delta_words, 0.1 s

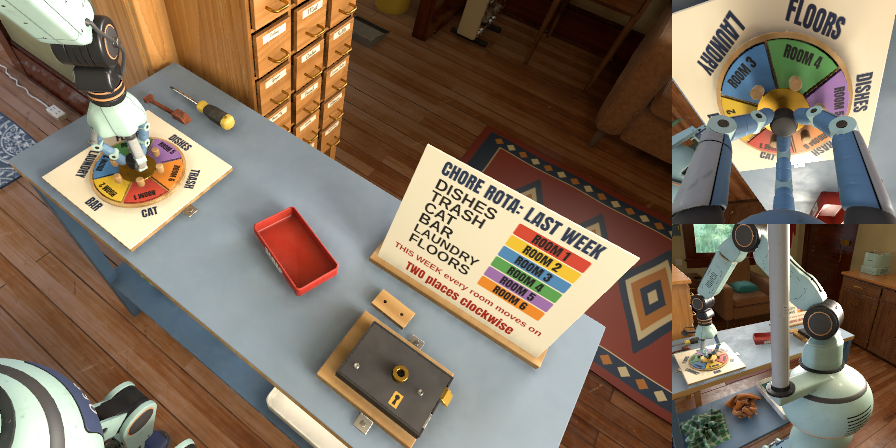R -339 671 590, -1 100 -1, 98 1 18, 26, tips 0 -21 146, 18 11 146, -18 10 147. Base. Camera 724, 7 83 56, 100 -8 0

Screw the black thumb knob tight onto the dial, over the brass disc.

R up 1 cw 27 close 15t500516492i479490488m520487489 B500500500
